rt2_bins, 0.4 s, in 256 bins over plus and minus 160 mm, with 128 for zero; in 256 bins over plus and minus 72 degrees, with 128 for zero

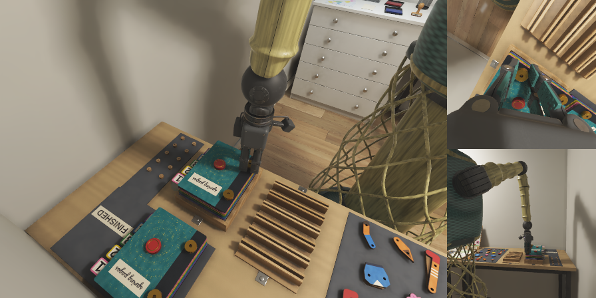R 588 -116 900, 0 -1 -100, 61 79 -1, 22. Base. Camera 834 220 1375, -31 -62 -72, -91 42 3

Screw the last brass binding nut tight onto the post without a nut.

0 127 128 128 128 128 128 171 128 128 128
